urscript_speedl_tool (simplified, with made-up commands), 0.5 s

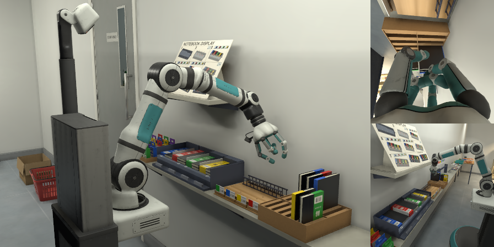R 360 429 1496, 43 85 -31, 86 -49 -14, 38, tips 0 -24 147, -15 4 116, 17 23 147, -17 23 146, 20 8 90. Base. Camera 637, 0 19 98, 100 2 0

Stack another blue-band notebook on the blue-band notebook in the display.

speedl(in_tool([-0.106, 0.197, 0.109, 0.32, -0.08, 1.40]), a=5)
rq_move(194)
set_thumb([0.000, 0.000, 0.000])
set_index([0.000, 0.000, 0.000])
set_middle([0.000, 0.000, 0.000])
set_ring([0.000, 0.000, 0.000])
set_little([0.000, 0.000, 0.000])
set_base([0.000, 0.000, 0.000])
